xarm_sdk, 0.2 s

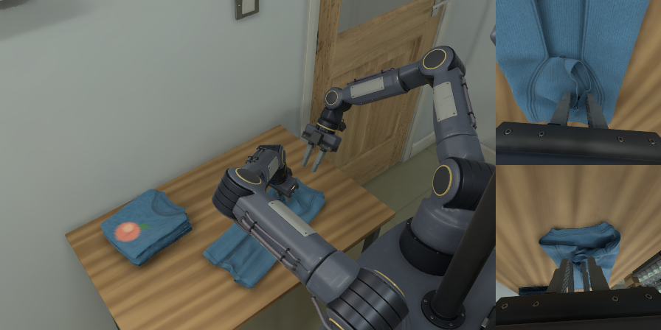R 515 -260 90, -1 57 -82, -100 0 0, 28. L 522 -147 36, 0 -31 -95, 100 0 0, 24. Base. Camera -76 630 1105, 50 -52 -69, -73 -68 -2
right.set_servo_cartesian([514.6, -260.1, 90.0, 179.7, 34.7, -90.1])
right.set_gripper_position(218)
left.set_servo_cartesian([522.4, -147.2, 35.6, 180.0, 18.0, 89.9])
left.set_gripper_position(182)
base.move(0.0, 0.0, 0.0)

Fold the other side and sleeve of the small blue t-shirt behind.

left.set_servo_cartesian([521.7, -147.0, 35.7, 180.1, 17.9, 89.9])
left.set_gripper_position(159)
